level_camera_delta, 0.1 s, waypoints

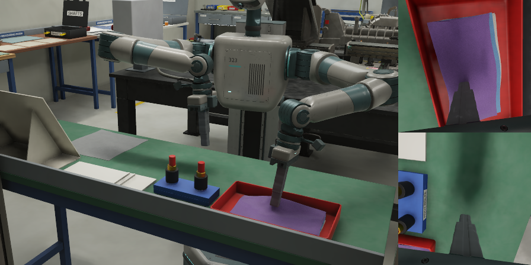R 29 533 1384, 8 99 -11, 45 7 89, 0. L 225 605 1108, -16 98 -12, -44 -18 -88, 0. Base. Camera 645, 1 34 94, 100 -1 0

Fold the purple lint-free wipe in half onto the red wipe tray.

R500500499500500500501 L507508514498500502502
